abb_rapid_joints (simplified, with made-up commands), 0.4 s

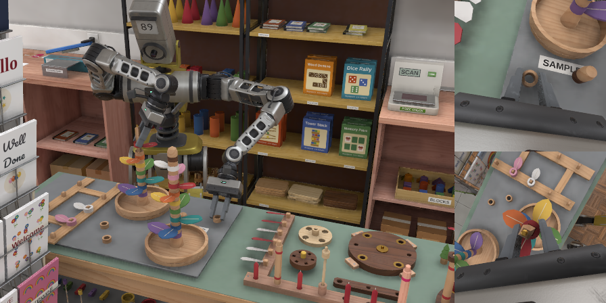R joints 129 -5 -119 72 -63 98 133, 468 -31 1117, 15 -46 -88, -95 -33 0, 30. L joints 97 52 -122 100 -139 28 65, 579 227 903, 69 -23 -69, -32 -95 0, 26. Torso joints 414. Base. Camera 2018 259 1800, -91 0 -42, 0 100 0
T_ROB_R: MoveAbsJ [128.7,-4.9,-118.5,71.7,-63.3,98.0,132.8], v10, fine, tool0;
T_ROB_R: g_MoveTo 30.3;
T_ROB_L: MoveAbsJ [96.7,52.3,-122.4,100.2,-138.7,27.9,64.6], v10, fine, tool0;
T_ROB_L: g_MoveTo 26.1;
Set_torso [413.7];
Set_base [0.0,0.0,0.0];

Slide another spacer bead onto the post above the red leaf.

T_ROB_R: MoveAbsJ [127.3,-4.9,-119.3,73.3,-64.1,96.0,134.5], v50, fine, tool0;
T_ROB_R: g_MoveTo 52.3;
T_ROB_L: MoveAbsJ [104.5,55.3,-121.2,104.5,-123.9,31.4,51.0], v150, fine, tool0;
T_ROB_L: g_MoveTo 16.7;
Set_torso [415.9];
Set_base [-0.1,0.0,0.0];
